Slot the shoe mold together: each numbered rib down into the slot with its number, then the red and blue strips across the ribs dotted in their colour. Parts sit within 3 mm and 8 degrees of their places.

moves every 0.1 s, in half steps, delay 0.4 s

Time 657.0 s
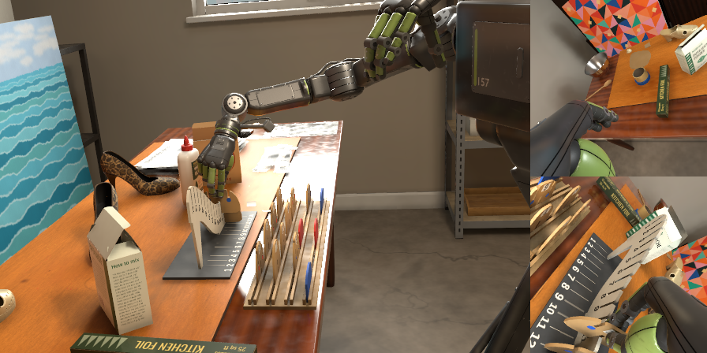C518 R465627617479598501473495404000t515537625i524550626m506553624r490543556l478542551e551571654 L552534476500600500593500538096t515512623i521394624m504394625r487393622l472396602e625516434

Rt503510497i500501500m500496498
Rt501503499i500499500m500499499
Rt500499500i500501500m500501500
Rt500497500i500505501m500503500
Rt500495500i500506501m500505500
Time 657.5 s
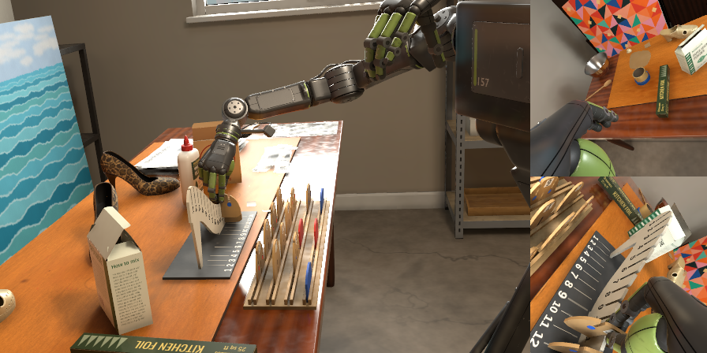C518 R465629618479598501473495404000t515537625i524550626m506553624r490543556l478542551e551572653 L552534476500600500593500538096t515512623i521394624m504394625r487393622l472396602e625516434

Rt500495500i500513500m500507501r500500503l500499504
Rt500498500i500512499m500504501r500499504l500499503
Rt500501500i501511500r500498507l501498506
Ri501506499r500499504l500499503
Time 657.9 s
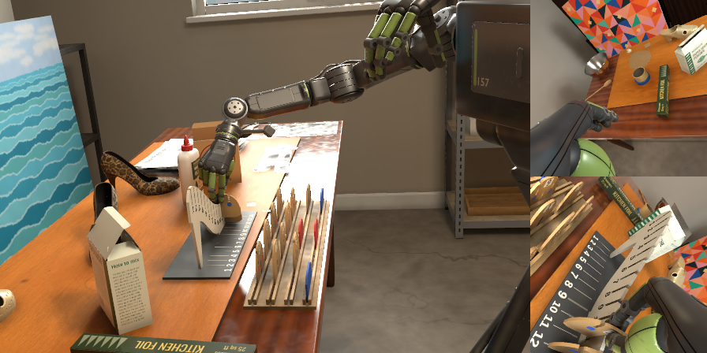C518 R465629617479598501473495404002t514535625i524551626m506555624r490543556l478542551e551572653 L552534476500600500593500538096t515512623i521394624m504394625r487393622l472396602e625516434

Rr500501503l500500503
R502494498500498500500r500500502l500500502
R502474498504490499500r500500502
R502454502506482501500i500499501m500501500
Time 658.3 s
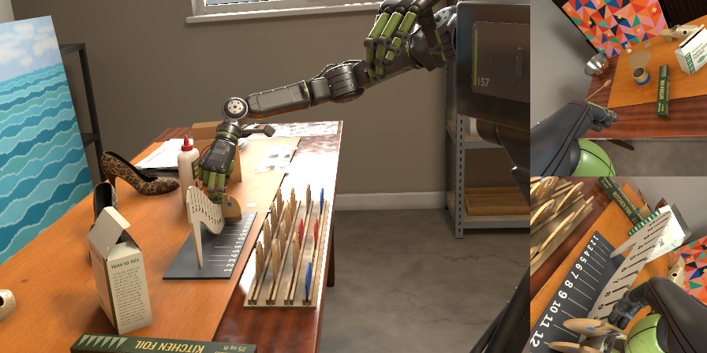C518 R465629618479598501473495404014t514532625i523561625m506560625r490541560l478540555e551572653 L552534476500600500593500537096t515512623i521394624m504394625r487393622l472396602e625516434

R504460514506482501500i500497501r500499501l501500501
R507480525504484499500r500499501
R507496521502490500500
R503502508r500500501
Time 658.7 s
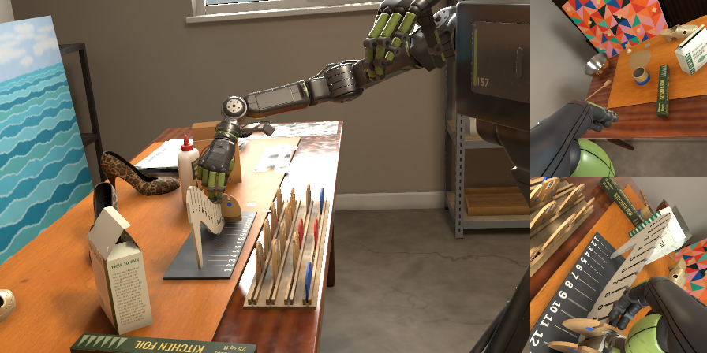C518 R465628617480598501476496403014t515533625i524564625m506560625r490541564l478540558e550571653 L552534476500600500593500538096t515512623i521394624m504394625r487393622l472396602e625516434

R502512500
R502518498
R504522498
R504524499
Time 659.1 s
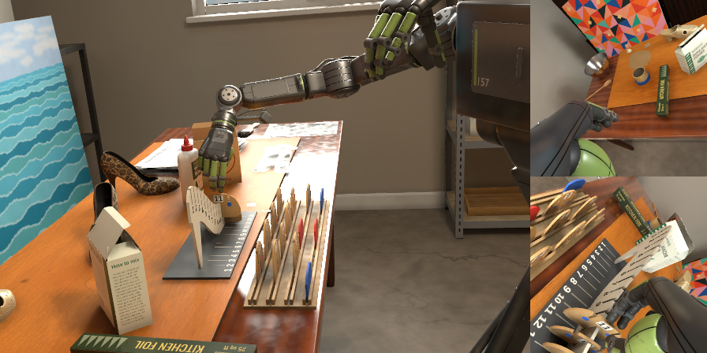C518 R465623621479598502487499401013t515533625i524561626m506561625r490540565l479539559e549568653 L552534476500600500593500538096t515512623i521394624m504394625r487393622l472396602e625516434

R502524500
R502520500
R502512500
hold
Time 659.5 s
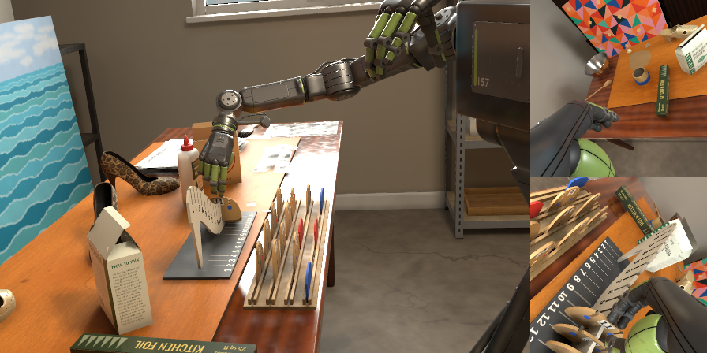C518 R465627621479598502487499401013t515533625i524561626m506561625r490540566l479540559e548570651 L553534476500600500593500538096t515512623i521394624m504394625r487393622l472396602e625516434

Ri500501500
hold
R504502503
R513484506502504500500i500502501
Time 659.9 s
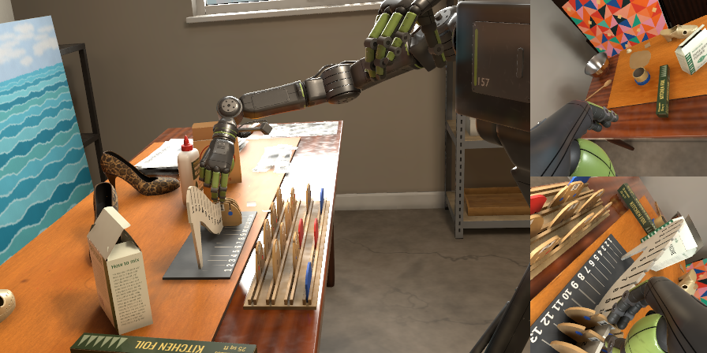C518 R465630621479598502487499401012t515533625i524560625m506561625r490540566l479540559e548571650 L553534476500600500593500538096t515512623i521394624m504394625r487393622l472396602e625516434

R526466513502512500500e531478553
R545464523500530502500
R564478528498548502500i500499500
R572488527498554502500
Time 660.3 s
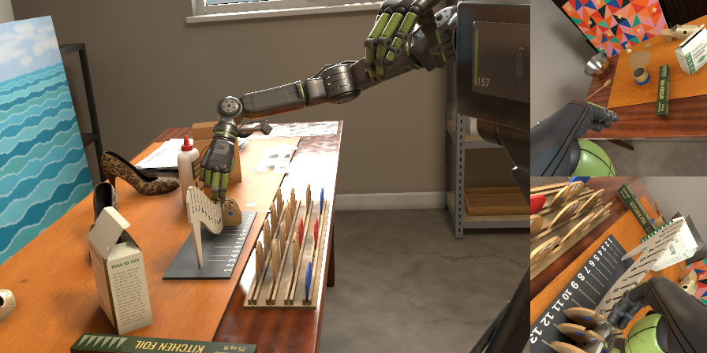C518 R465630621479598502487499401012t514533625i524560625m506561625r490540566l479540559e548571650 L553535476500600500593500538096t515512623i521394624m504394625r487393622l472396602e625516434

R571494523498554502500
R563498518498548502500
R552496516496542501500
R548496516496540501500
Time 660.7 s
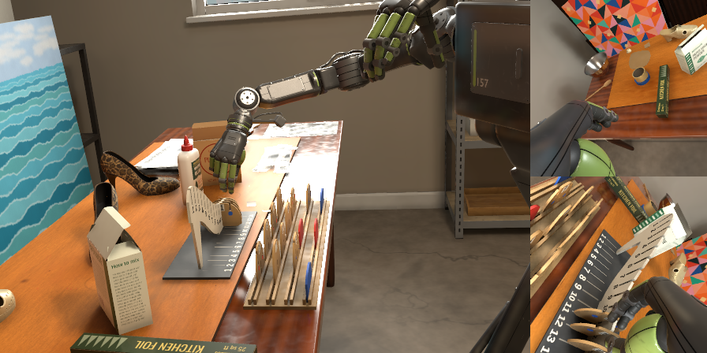C518 R474625626479598507466500406013t514533625i524561626m506561625r490540566l479540559e560564666 L552534476500600500593500537096t515512623i521394624m504394625r487393622l472396602e625516434

R548496516498538500500
R548496516498536500500
R546498516498536500500
R551498518500540500500
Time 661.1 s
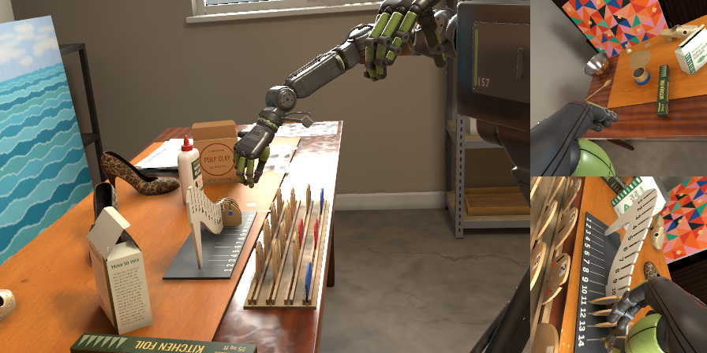C518 R487625631481597513435498424013t514533625i524560626m506561625r490540566l479540559e571548677 L553534476500600500593500538096t515512623i521394624m504394625r487393622l472396602e625516434

R553496520500546502500
R557496523498550502500
R564496526498554502500
R568500528498556502500
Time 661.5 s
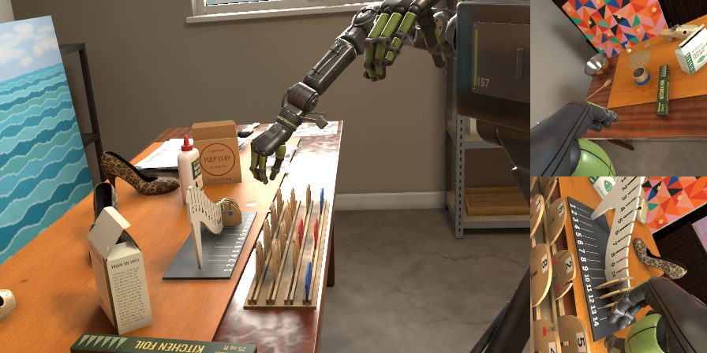C518 R497625635485597517417497444013t514533625i524560626m506561625r490540566l479540559e575537680 L552534476500600500593500538096t515512623i521394624m504394625r487393622l472396602e625516434

R566504528498556502500
R553516522498546502500
R534530514500532500500
R519528506500518500500
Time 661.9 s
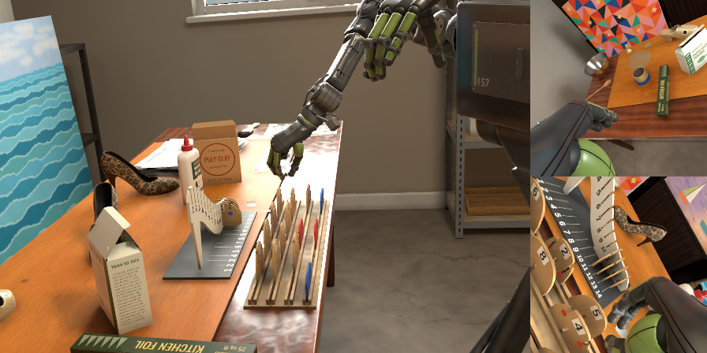C518 R510625641490597520403495477013t515533625i524560626m506561625r490540566l479540559e579531680 L552534476500600500593500538096t515512623i521394624m504394625r487393622l472396602e625516434

hold
hold
R502498500
hold
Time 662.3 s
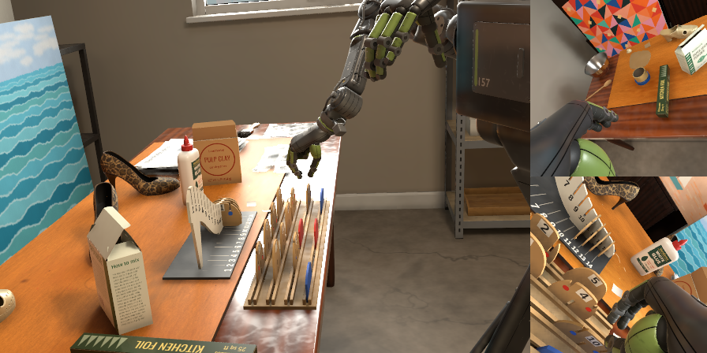C518 R521628645496598521401493510013t514533625i524560626m506561625r490540566l479540559e579532681 L553534476500600500593500538096t515512623i521394624m504394625r487393622l472396602e625516434

R502506500
R502520500
R504530499
R504534499t501502500i500498500m500499500
R502526500t500506500i500494500m500495500
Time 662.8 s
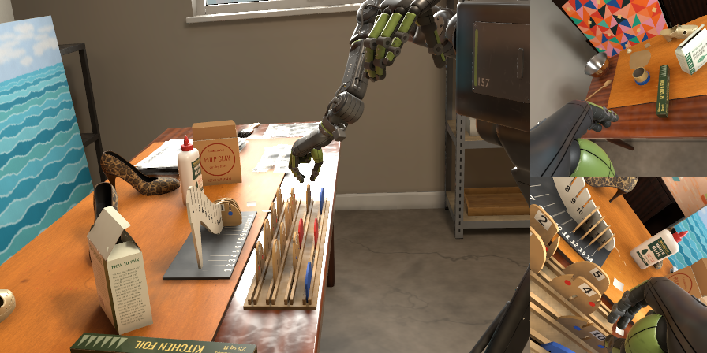C518 R522630646496598521401493513013t514533625i524560626m506561625r490540566l479540559e578533681 L552534476500600500593500538096t515512623i521394624m504394625r487393622l472396602e625516434

hold
Rt500506500i500494500m500495500
Rt500506500i500494500m500495500
R504480499t500501500i500498500m500495500
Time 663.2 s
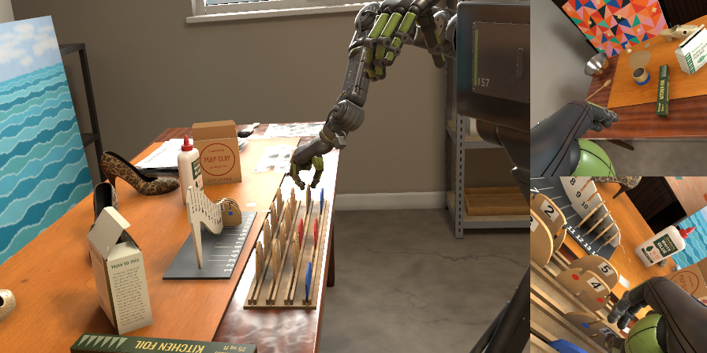C518 R522636646496598521401493513012t515533625i524560626m506561625r490540566l479540559e577538680 L552534476500600500593500538096t515512623i521394624m504394625r487393622l472396602e625516434

R502454500t501505498i499496498m500499499
R498428498500492500500t501511496i498495498m500498498r500500498l500500499
R495410495500480500500t502516494i498494497m500497497r500500497l500500497
R480414486500466500500m500495497e536434501
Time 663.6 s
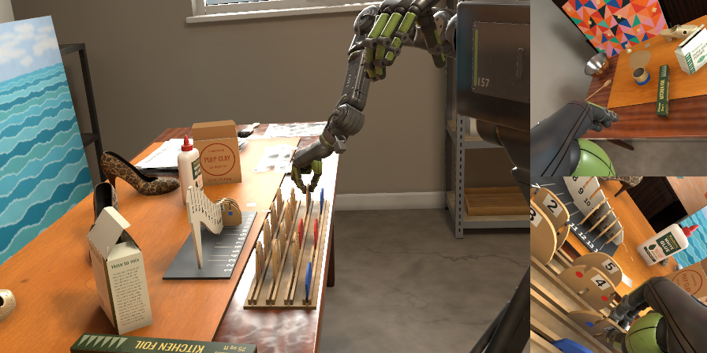C518 R522638646496598521401493513001t515538625i524554627m506555626r490540566l479540559e576539680 L552534476500600500593500538096t515512623i521394624m504394625r487393622l472396602e625516434

R461434475500456498500i499493497m499494497r500500497
R443456467500450500500t502512496m499494497r500500497l501501498
R435472462498446500500l501501498
R430482458498446500500r500500497l501501498
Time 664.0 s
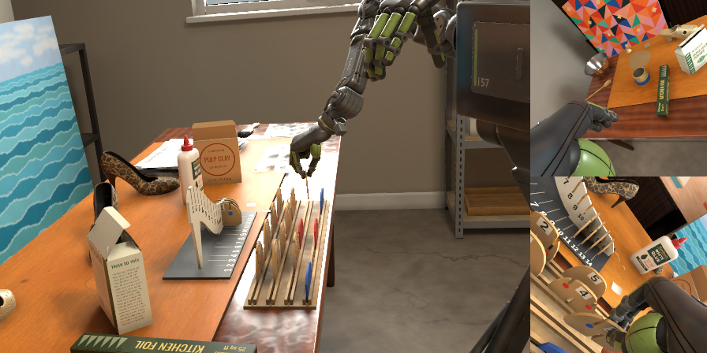C518 R521624645495598521400493506000t515540625i524553626m506555625r490540564l479540558e581527681 L552534476500600500593500538096t515512623i521394624m504394625r487393622l472396602e625516434

R430488458500446500500l500500498
R437492464500452502500r500501497l500500498
R448494470498460502500
R456494473498466502500r500501498l500501498e468522490
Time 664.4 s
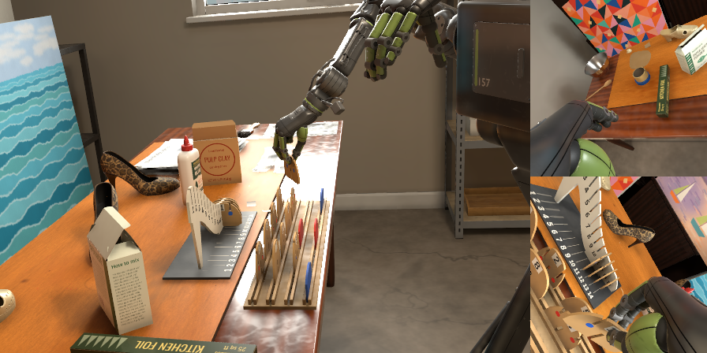C518 R510614639489598518405494471000t515540624i525554626m506555625r490540561l479540555e582523680 L553534476500600500593500538096t515512623i521394624m504394625r487393622l472396602e625516434

R456494473501468504500e477556497
R461494477500472502500e507628511
R470494486498476502500r499501499e523674503
R472492483498474502500e507660479
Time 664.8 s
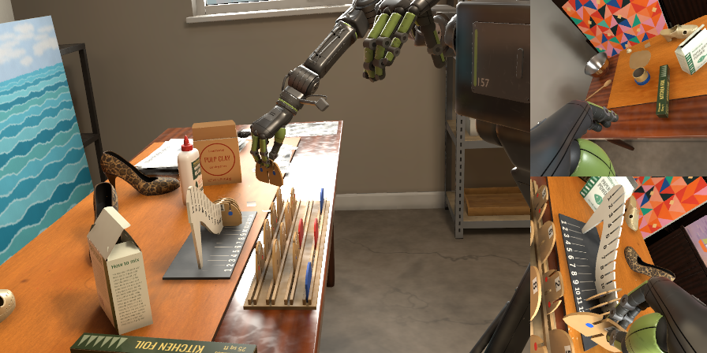C518 R495613631483598513421494439000t515540624i525553626m506555625r490541558l479541553e574527678 L552535476500600500593500538096t515512623i521394624m504394625r487393622l472396602e625516434

R469494480500472502500e481616460
R456496467500466502500e452592442
R443494463500458502500e429578420
R434494458500450500500e411554404
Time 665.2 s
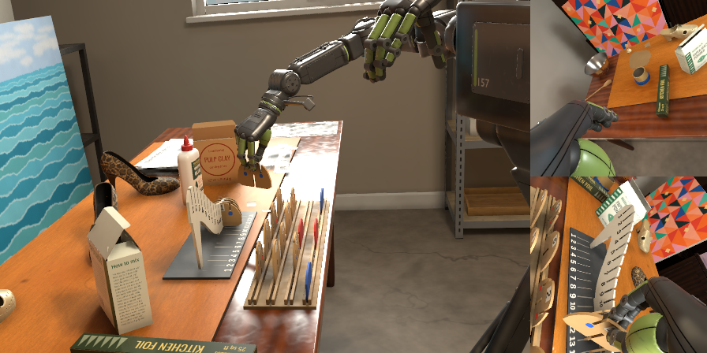C518 R487612626480598508435493425000t515540624i525553626m506555625r490542557l478541551e574551678 L552535476500600500593500538096t515512623i521394624m504394625r487393622l472396602e625516434

R432492458500448502500
R445498465501458504500
R465508478501472504500
R485510492502486502500
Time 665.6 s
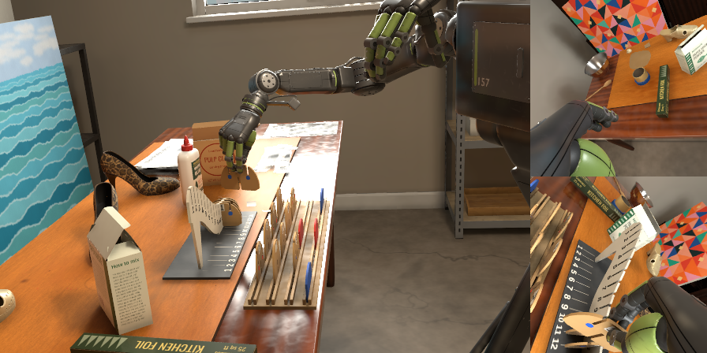C518 R477612621479598503456493411000t515540624i525553626m506555625r490542556l478542551e566573666 L552534476500600500593500537096t515512623i521394624m504394625r487393622l472396602e625516434

R498502498
hold
hold
hold
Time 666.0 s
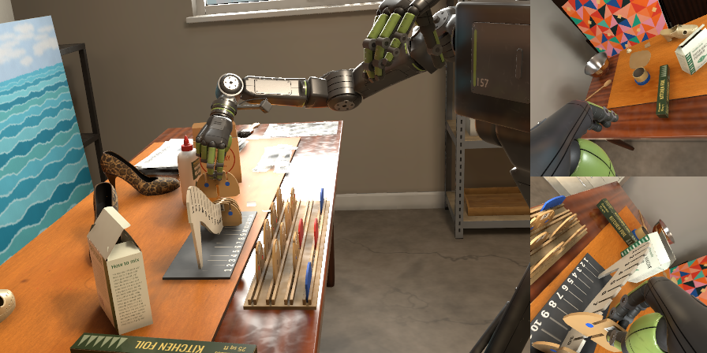C518 R465613613479598495485492401000t515540624i525553626m506555625r490542556l478542551e549575648 L552535476500600500593500538096t515512623i521394624m504394625r487393622l472396602e625516434

R502498500
R502500500498502500500
R502504500498510502500
R502512498498516502500
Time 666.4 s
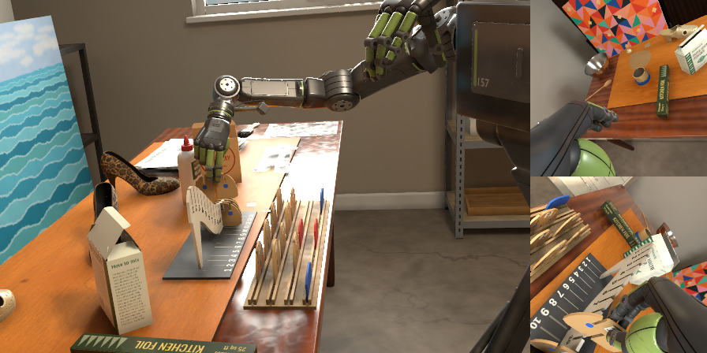C518 R464614612478598496487493401000t515540624i525553626m506555625r490542556l478542551e548575647 L553534476500600500593500538096t515512623i521394624m504394625r487393622l472396602e625516434

R502526500
R502536500
R502538500
R504538499
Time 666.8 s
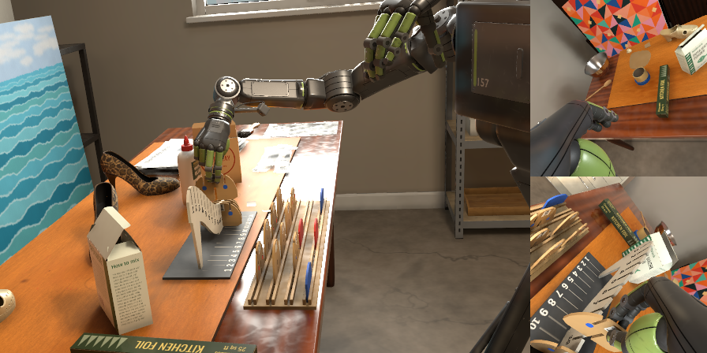C518 R464615612478597496484492402000t515540624i525553626m506555625r490542556l478542551e549575647 L552534476500600500593500538096t515512623i521394624m504394625r487393622l472396602e625516434

R504536499
R502528500
R502514500
hold
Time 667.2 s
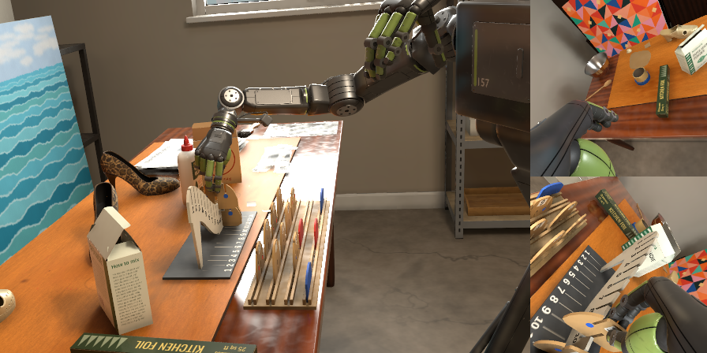C518 R464622612477597496480491402000t515540624i525553626m506555625r490542556l478542551e550578647 L553534476500600500593500538096t515512623i521394624m504394625r487393622l472396602e625516434

hold
hold
Rt501508497i498495498m500496498
Rt500502500i500499500m500499500
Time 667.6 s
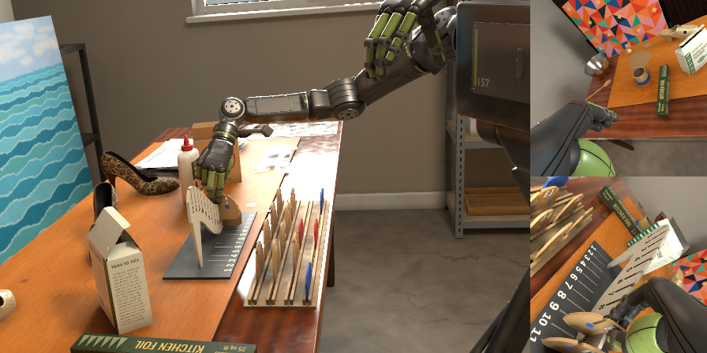C518 R464628612477597496480491402000t515540624i525553626m506555625r490542556l478542551e550580645 L552534476500600500593500538096t515512623i521394624m504394625r487393622l472396602e625516434

Rt500498500i500502500m500502500
Rt500497500i500504500m500504500
Rt500494499i501509500m500506499r500500501l500500501
Ri500506500m500505500r500500503
Rm500502500r500499503l501498505
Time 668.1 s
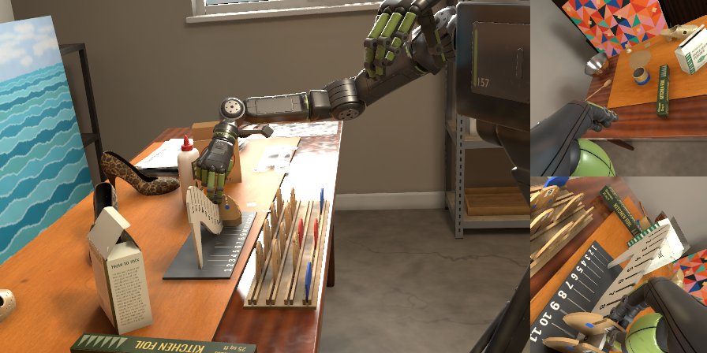C518 R464628612477597496480491402000t515539625i524554626m506555625r490542556l478542551e551580645 L552534476500600500593500538096t515512623i521394624m504394625r487393622l472396602e625516434

Ri499500500r500498507l500499503
R502488500r500499505l501497504
R502466498506494499500r500499504l501498503
R502450502510490499500i499499499r500500502l501499503
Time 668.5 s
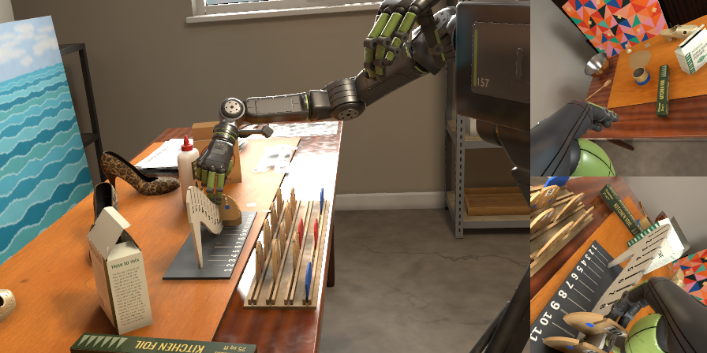C518 R464628613477597496480492402012t514534624i525561626m506561625r490542557l478542552e551580645 L552534476500600500593500537096t515512623i521394624m504394625r487393622l472396602e625516434

R503462512510490499500r500500502
R504484520508492497500
R504500514l500500501
R504506503
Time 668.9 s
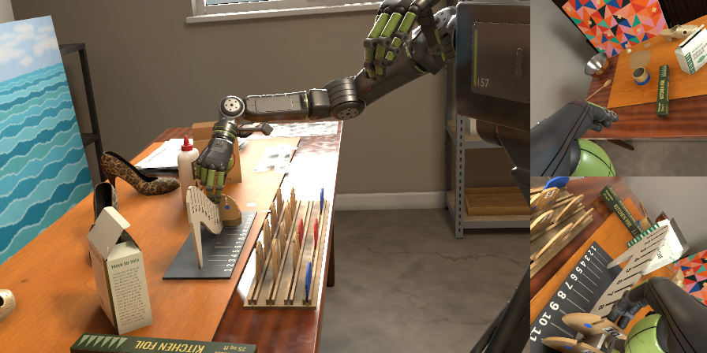C518 R464625612478597497481493402013t514533624i524561626m506561625r490540564l479538557e550579646 L552534476500600500593500538096t515512623i521394624m504394625r487393622l472396602e625516434

R504514499i500500501
R504520498
R504524499
R502526500i501501500
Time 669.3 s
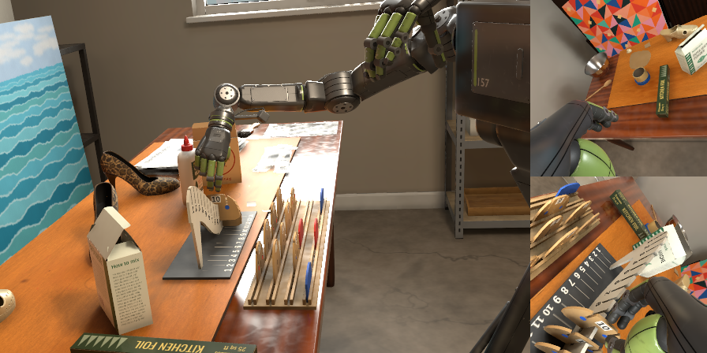C518 R464621616479598502487499401013t514533624i523560625m506561625r490540566l479539559e548576646 L552534476500600500593500538096t515512623i521394624m504394625r487393622l472396602e625516434

R502526500
R502522500i501502500
R502514500
hold
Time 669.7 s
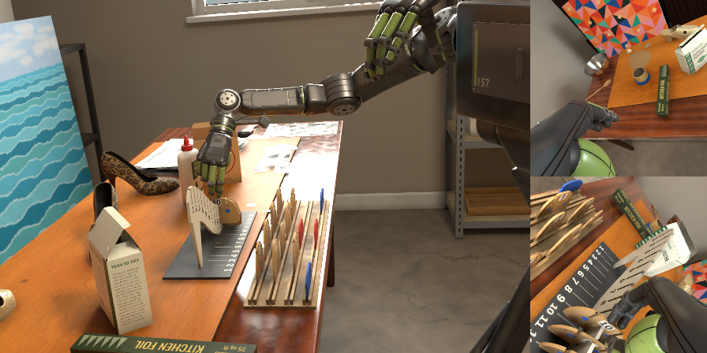C518 R465625615479598501487499401012t514533624i523559625m506561625r490540566l478538559e548577645 L553534476500600500593500538096t515512623i521394624m504394625r487393622l472396602e625516434

Ri500503501
hold
R504498499502502500500i500504501
R511480491502506502500i500504502
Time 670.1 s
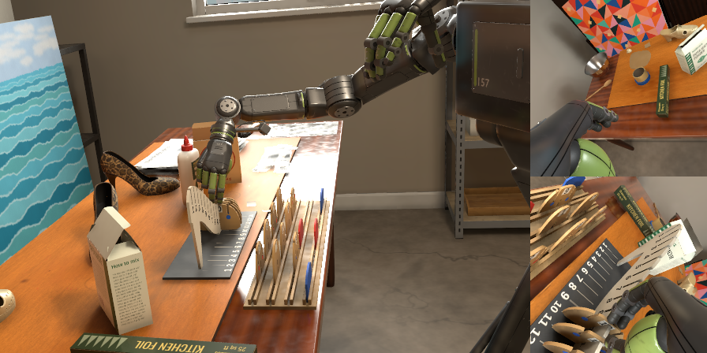C518 R464629615479598501487498401012t514533624i524559625m506561625r490540566l478538559e548578644 L553534476500600500593500538096t515512623i521394624m504394625r487393622l472396602e625516434

R521468477500514502500
R539474459500530500500i500499500
R551488443500546500500
R556496434498554502500i500498499
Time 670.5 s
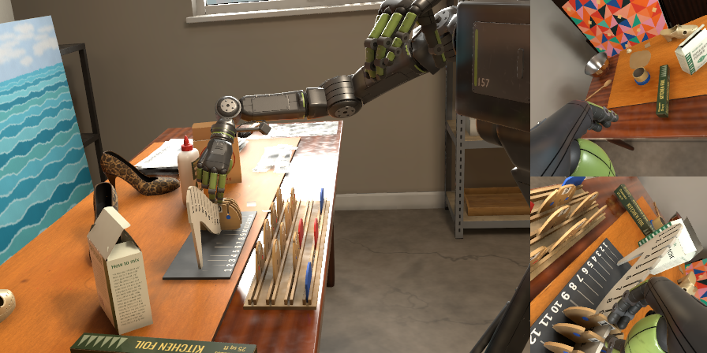C518 R465628615479598502486499401013t514533624i524561625m506561625r490540566l478538559e548578644 L552535476500600500593500538096t515512623i521394624m504394625r487393622l472396602e625516434

R558498430498554502500
R558500430498554500500
R556500430496556501500
R554500431498556502500
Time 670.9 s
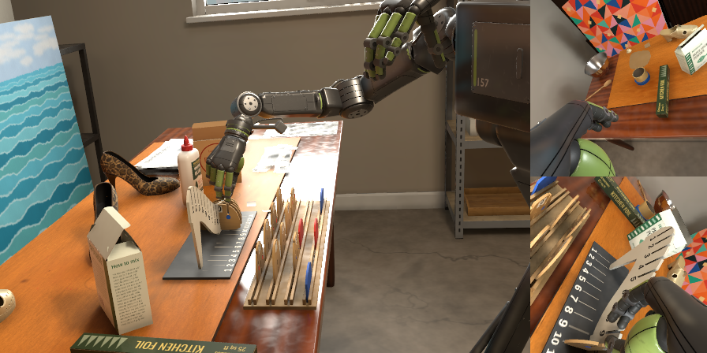C518 R473625606480598508461500408013t514533624i524561626m506561625r490540566l478538559e557582652 L553534476500600500593500537096t515512623i521394624m504394625r487393622l472396602e625516434

R552500433498556502500
R552498435498556502500
R552500435500556502500
R552498435500556502500
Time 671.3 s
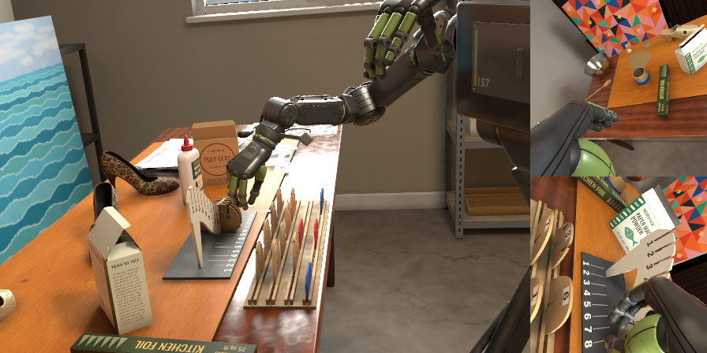C518 R485625591483598514428497431013t514533624i524561625m506561625r490540566l478538559e564587654 L552534476500600500593500538096t515512623i521394624m504394625r487393622l472396602e625516434

R551500437500556502500
R553500437500556502500
R549502439500552502500
R538510453500540502500
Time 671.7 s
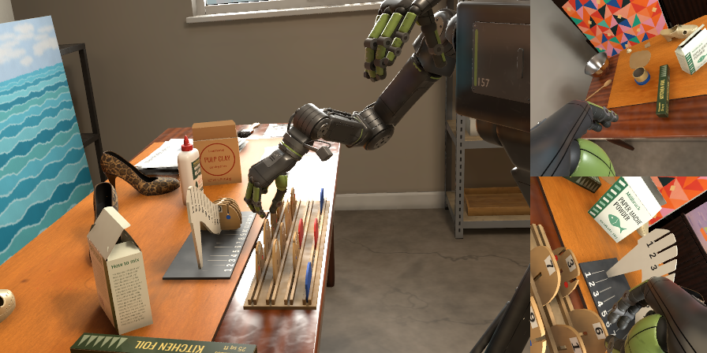C518 R496626577488597519406495466013t514533624i524561625m506561625r490540566l478538559e566600640 L553534476500600500593500538096t515512623i521394624m504394625r487393622l472396602e625516434

R525516473500526500500
R513510488500512500500
hold
hold
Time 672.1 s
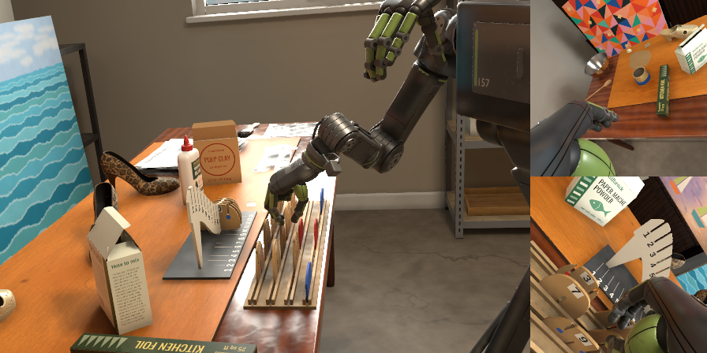C518 R507627564495598521400494505013t515533624i524561625m506561625r490540566l478538559e568608618 L553535476500600500593500538096t515512623i521394624m504394625r487393622l472396602e625516434

hold
hold
hold
R501500504
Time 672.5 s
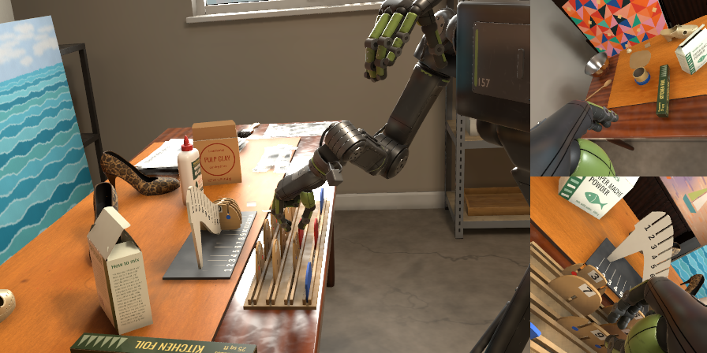C518 R510629561496598522401493514013t515533624i524561625m506561625r490540566l478538559e569610611 L553534476500600500593500537096t515512623i521394624m504394625r487393622l472396602e625516434

R499500506
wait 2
R502502502
R502514502500502500500
R502526502
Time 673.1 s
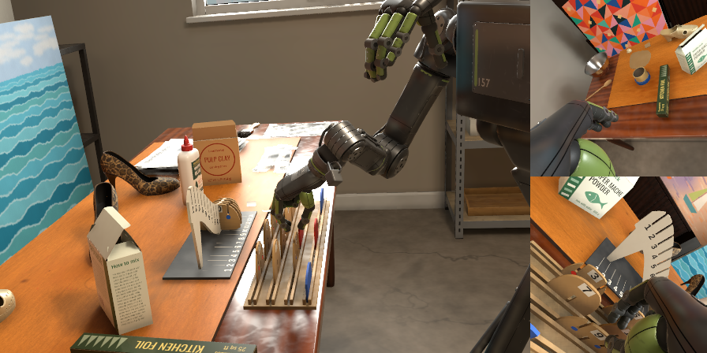C518 R509629562497598522401494513013t515533624i524561625m506561625r490540566l478538559e569610612 L553535476500600500593500538096t515512623i521394624m504394625r487393622l472396602e625516434

R502534502
R502536502t500504500i500495500m500496500
R502522502498500500500
Ri500495500m500496500
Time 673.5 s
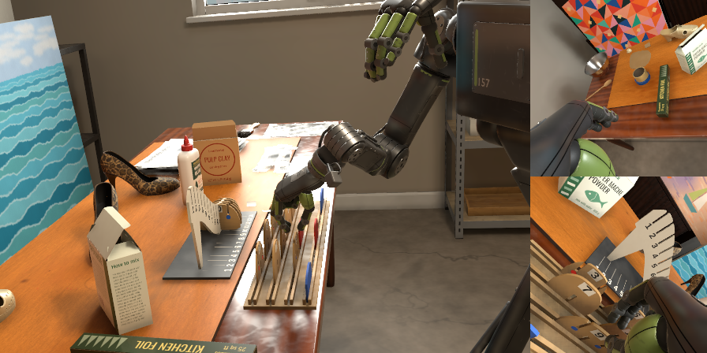C518 R509630562497598522401494514013t515533624i524561625m506561625r490540566l478538559e570610612 L553535476500600500593500538096t515512623i521394624m504394625r487393622l472396602e625516434

Rt500503500i500495500m500496500
Rt500503500i500495500m500496500
Rt500503500m500496500
Rt500499500i500499499m500496500
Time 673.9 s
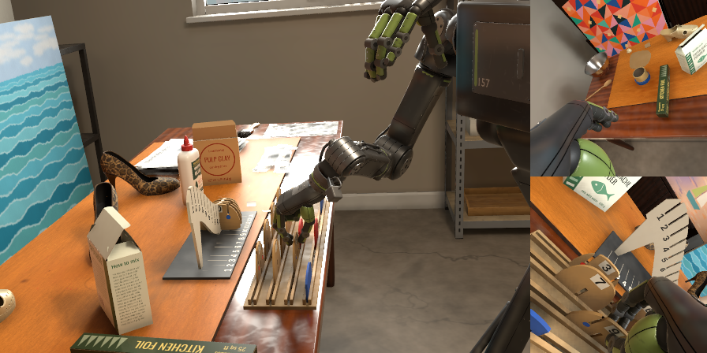C518 R509637562497598522401494514007t515535624i524557626m506558625r490540566l478538559e572611613 L553535476500600500593500538096t515512623i521394624m504394625r487393622l472396602e625516434

Rt501504499i499497499m500499500
Rt501509497i499495498m500499498r500500498l501501498
Rt502513496i498494498m500498498r500500497
R500494502m500497498l501501497
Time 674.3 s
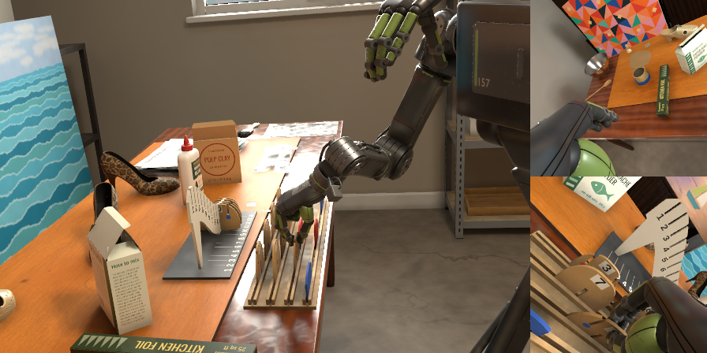C518 R509637562497598521401494514002t515537624i524553626m506554625r490540566l478538559e572611613 L553535476500600500593500538096t515512623i521394624m504394625r487393622l472396602e625516434

R500470502t501511496i498493497m500496498r500500497e486490498
R500442502500498500500r500500497l501500498e475486497
R499418504500486500500i499493498l500500498e468482504
R492408513500474500500i499494498m499495498r500500497l500500498e464478517
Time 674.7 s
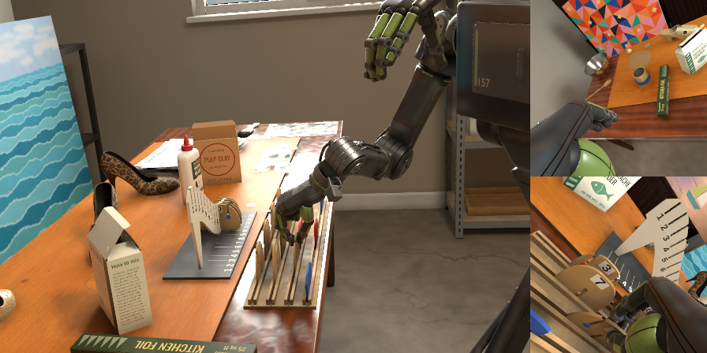C518 R509637562497598521401494514000t515538624i524553626m506554625r490540564l479539558e572611613 L553535476500600500593500538096t515512623i521394624m504394625r487393622l472396602e625516434

R477416527500460500500e463472543
R463436543500450498500r500501497l500501498
R450454555500446498500
R445464559498446500500
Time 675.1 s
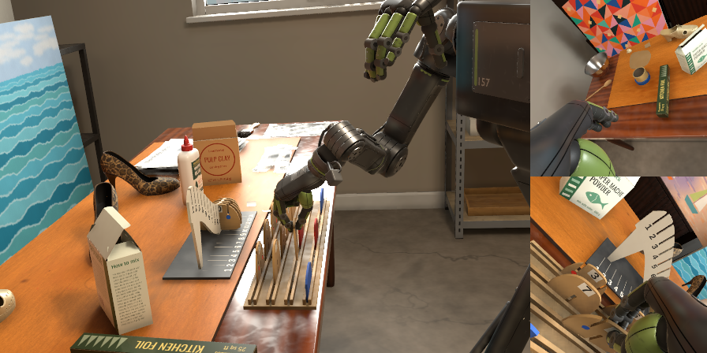C518 R509627562496598521401494510000t515538624i524552625m507554625r490540561l479540555e568609613 L553535476500600500593500538096t515512623i521394624m504394625r487393622l472396602e625516434

R443472560498446500500r500501498l500501499
R443478562498444500500
R443482562498446500500
R441482562498446502500
